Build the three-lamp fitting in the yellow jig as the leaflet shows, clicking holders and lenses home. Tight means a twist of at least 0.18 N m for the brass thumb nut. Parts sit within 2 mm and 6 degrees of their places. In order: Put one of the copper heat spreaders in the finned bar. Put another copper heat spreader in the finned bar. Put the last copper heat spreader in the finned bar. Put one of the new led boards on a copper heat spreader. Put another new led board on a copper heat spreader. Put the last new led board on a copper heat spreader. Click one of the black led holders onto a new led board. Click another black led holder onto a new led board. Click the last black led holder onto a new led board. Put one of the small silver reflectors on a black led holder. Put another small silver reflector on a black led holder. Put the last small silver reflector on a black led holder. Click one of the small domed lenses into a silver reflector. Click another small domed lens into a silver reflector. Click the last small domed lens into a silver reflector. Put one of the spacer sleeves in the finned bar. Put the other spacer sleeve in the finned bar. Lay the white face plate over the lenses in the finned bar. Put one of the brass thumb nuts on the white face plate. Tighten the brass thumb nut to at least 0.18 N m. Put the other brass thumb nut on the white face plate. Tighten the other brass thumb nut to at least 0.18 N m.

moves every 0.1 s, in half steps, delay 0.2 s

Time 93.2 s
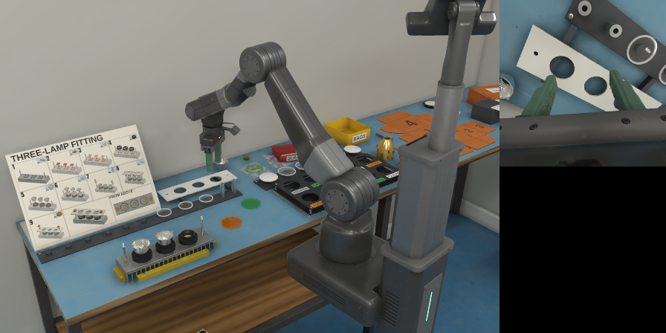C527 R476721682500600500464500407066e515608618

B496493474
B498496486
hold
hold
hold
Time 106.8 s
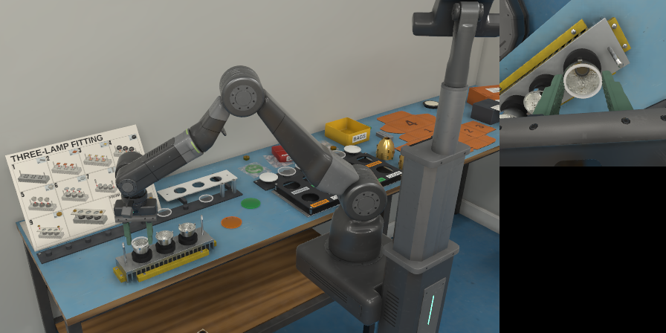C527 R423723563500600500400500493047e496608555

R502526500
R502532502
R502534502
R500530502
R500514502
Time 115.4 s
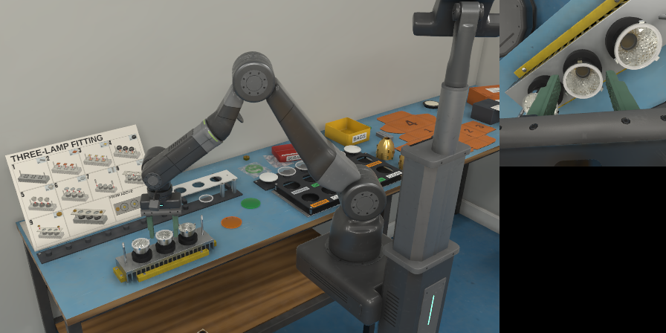C527 R438724574500600500400500493057e503600560

hold
R502478502
R506462515500500500506
R521470567
R537490617
R543506636
R540514632
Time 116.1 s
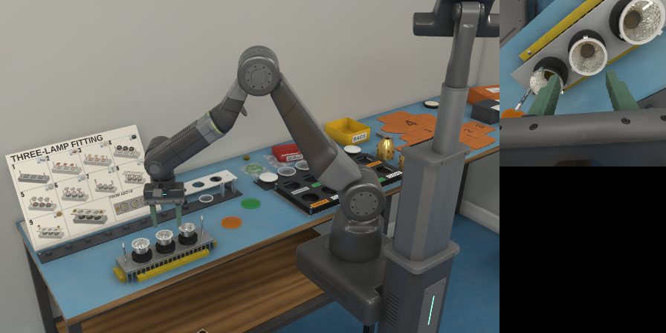C527 R444719591500600499400500493063e507597567

R539522626
R539528625
R539532625
R539532625
R541530624
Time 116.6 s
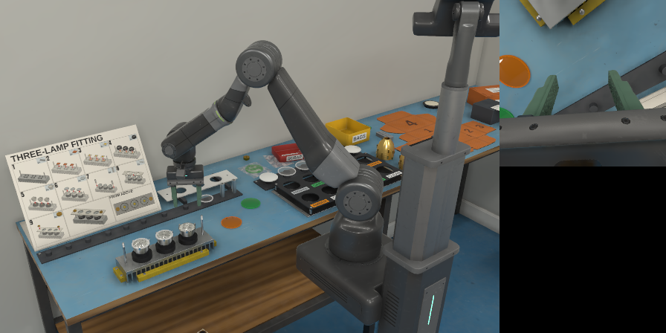C527 R453725622500600499400500493063e507601587

R540524620
R533520599
R525516572
R515508538
hold
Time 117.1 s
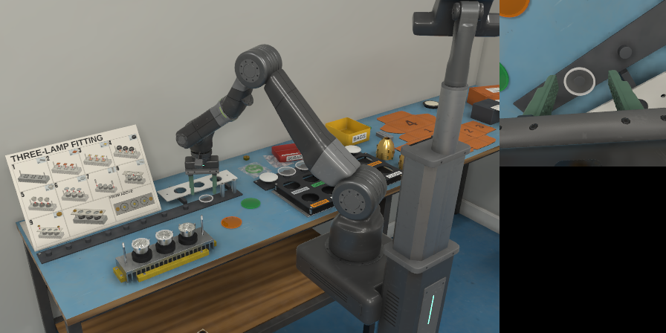C527 R462733652500600499400500493063e507608604

hold
hold
hold
hold
hold
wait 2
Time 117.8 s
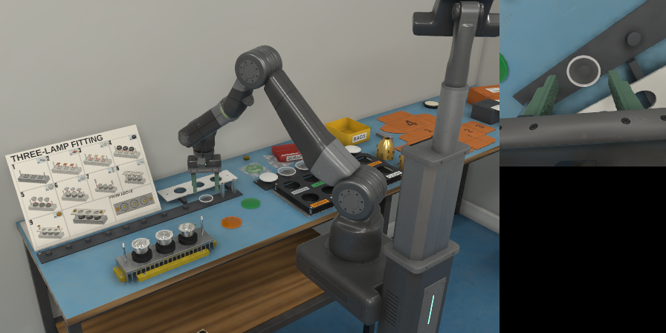C527 R463733653500600500400500493063e507608605

R500520498
R499538496
R500536498
R502520498
R504506499
hold
R502500500
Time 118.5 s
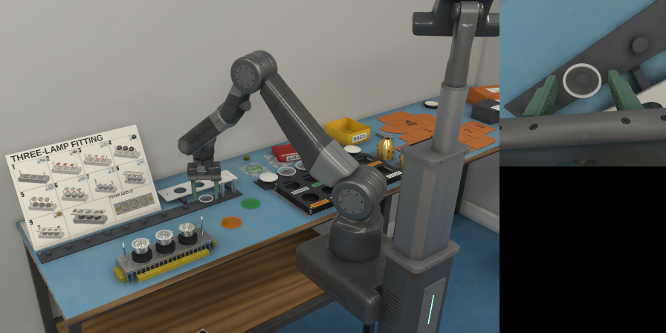C527 R462740652500600500400500493063e504612607

R500500500500500502475
hold
hold
hold
hold
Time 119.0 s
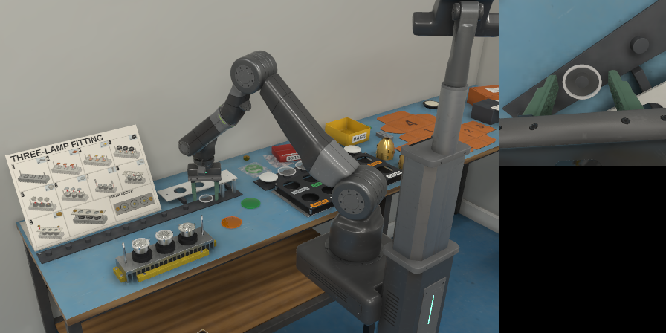C527 R462740652500600500400500493061e504612607

hold
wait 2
R503472493
R500448482
R494442440
R489450396
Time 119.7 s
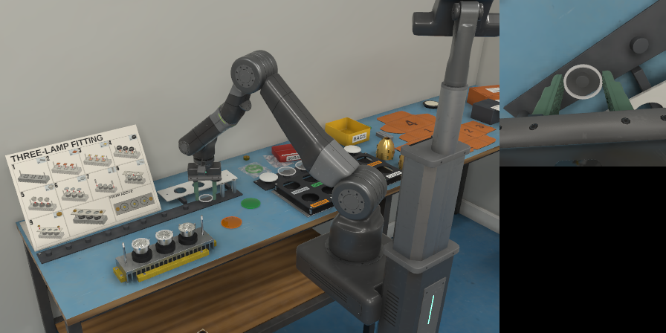C527 R462735651499600500400499493048e507609604

R481456379
R478460384
R473464389
R469464390
R477466388
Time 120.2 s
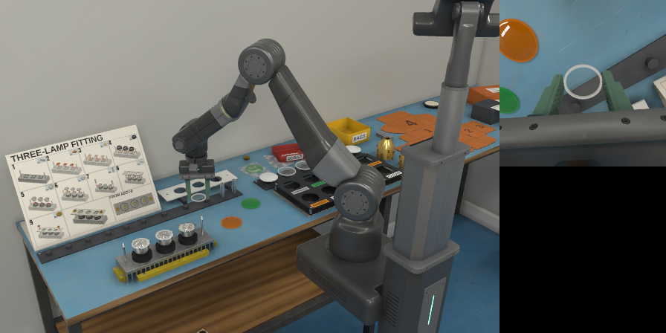C527 R457724624500600500400500493048e510598585

R486466386
R500472385
R512480391
R512500419
R509520451
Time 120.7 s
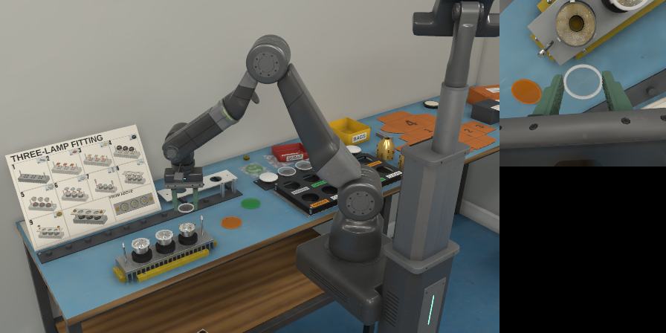C527 R452716593500600500400500493048e515592568

R505520478
R503506493
hold
hold
hold
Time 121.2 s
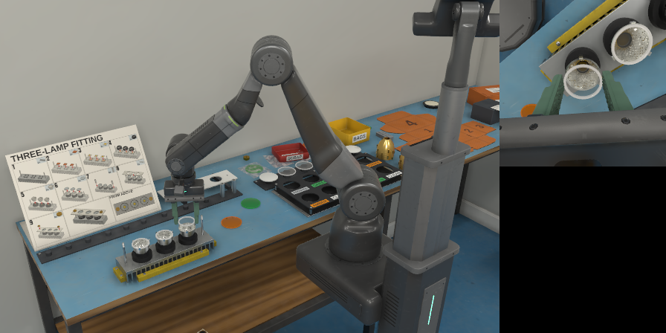C527 R454718583500600500400500493048e514592565

hold
hold
R500500502
hold
R502498502
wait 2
R502514502
R502526502
R502524500
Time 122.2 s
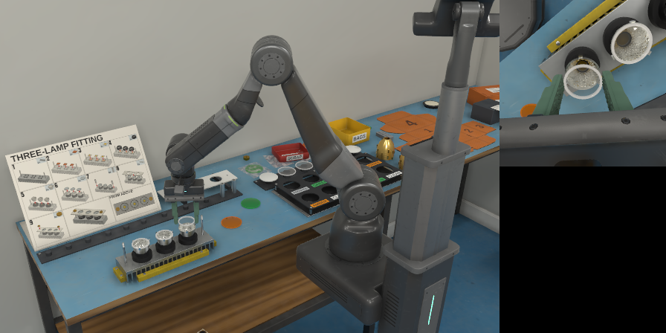C527 R454720584500600500400500493048e514593565

R502514500
R502512500
R502516502
R502526502
R502532502
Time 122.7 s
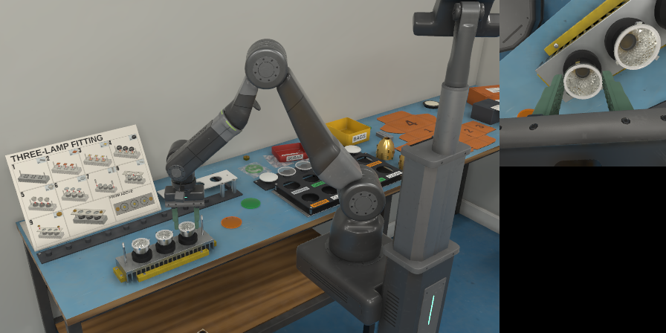C527 R454723584499600500400499493048e511594565

R502532502
R502530502
R502514502
R502498502
R502494502
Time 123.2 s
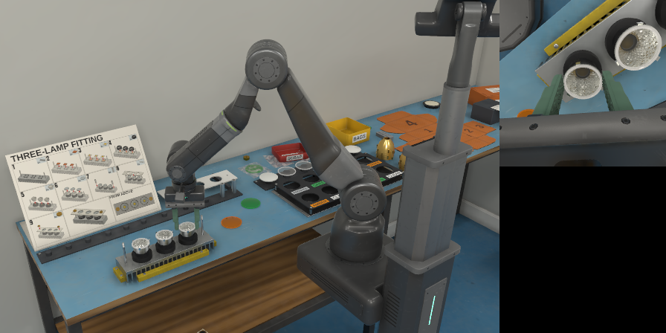C527 R454724584499600500400499493048e511594565

hold
hold
hold
R502488500
R502480500
R502478500
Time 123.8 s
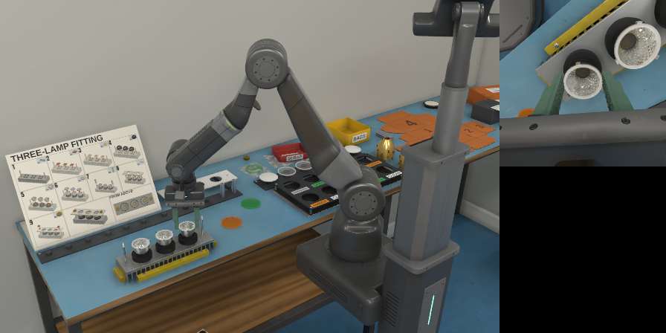C527 R454723584500600500400500493048e512594565

R502480500
hold
hold
hold
R502512502
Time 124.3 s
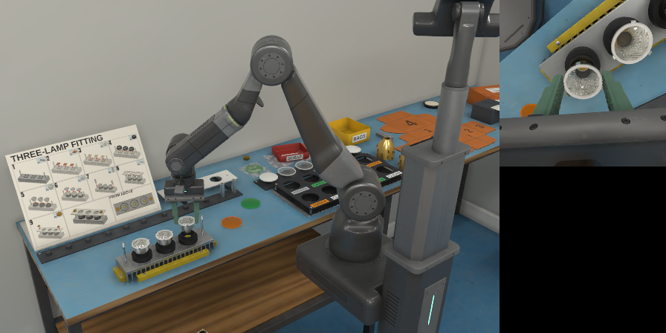C527 R454719584500600500400500493048e514592565

R502526502
R502526500
R502514500500500500510
R502506500500500500507
hold
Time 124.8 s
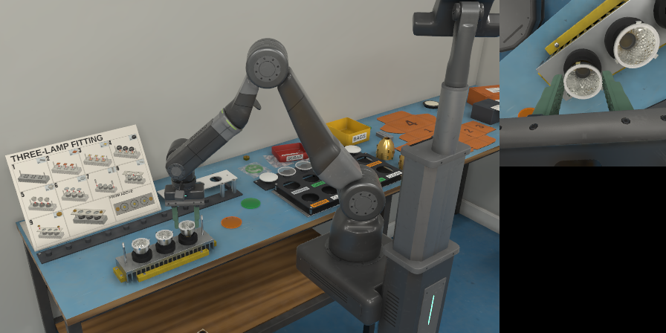C527 R454723584500600500400500493048e511594565

hold
hold
hold
hold
R502492500
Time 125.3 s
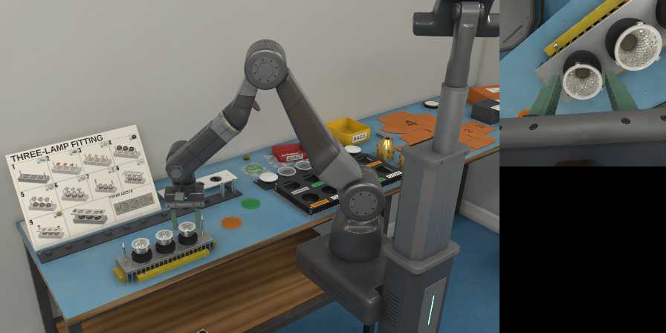C527 R454724584500600500400500493055e511594565

R502486500500500500485
R502488500
hold
hold
R502500502
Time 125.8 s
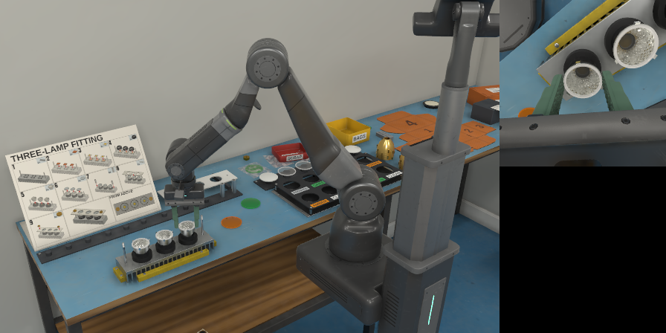C527 R454722584500600500400500493048e512594565

R502510502500500500490
R502520500
R502524500
R502532500
hold
R502528500
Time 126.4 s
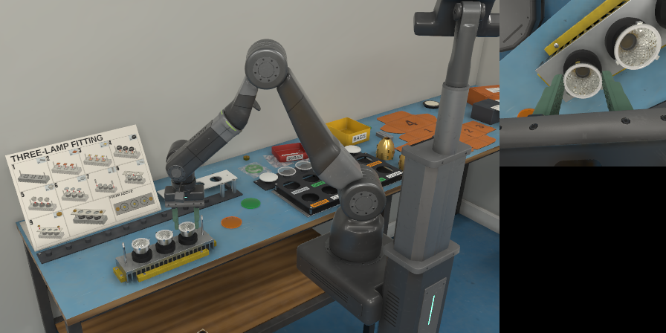C527 R454723584500600500400500493048e510595565

R502510500
R502492500500500500510
R502488500500500500509
R502488500
R502494502
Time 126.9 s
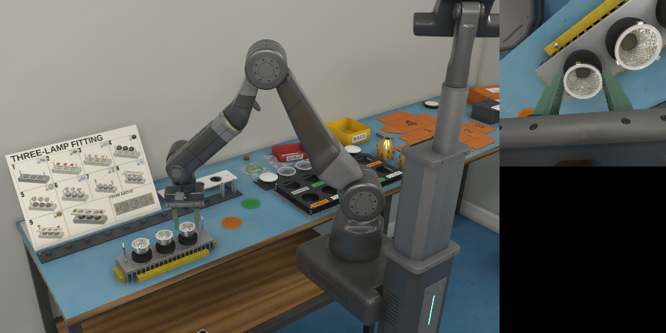C527 R454723584500600501400500493048e512594565

hold
hold
R502500500
R502506500
R502512500500500500481
hold
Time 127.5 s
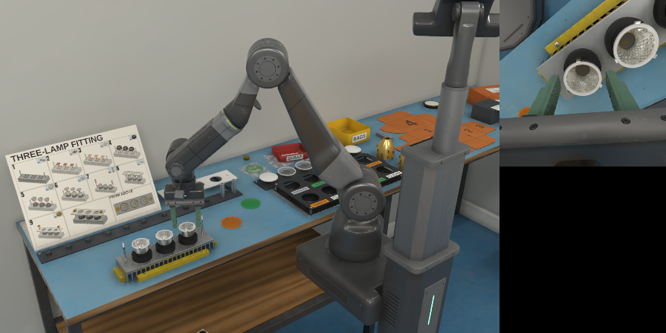C527 R454723584500600500400500493057e512594565

R502502500
hold
hold
hold
hold
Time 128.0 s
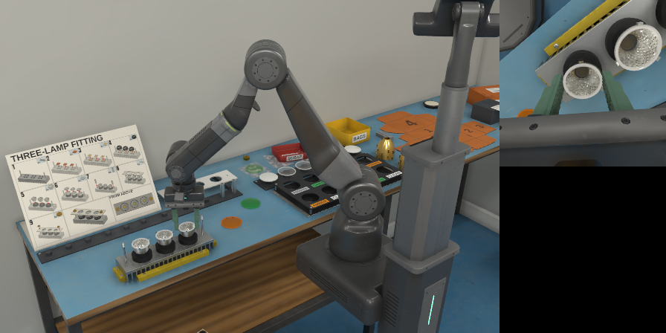C527 R454724584500600500400500493048e511594565

R502496502
R502492502
hold
hold
hold
R502502500500500500510
